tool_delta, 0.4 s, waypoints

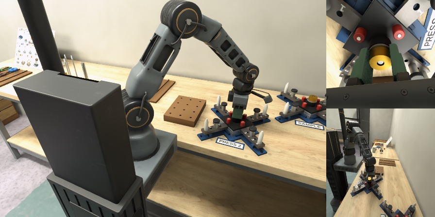R 289 522 755, -2 100 0, -34 0 -94, 30. Base. Camera 1465, -3 54 84, 100 5 0

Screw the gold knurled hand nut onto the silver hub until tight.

R500499501501500598493 B500500500
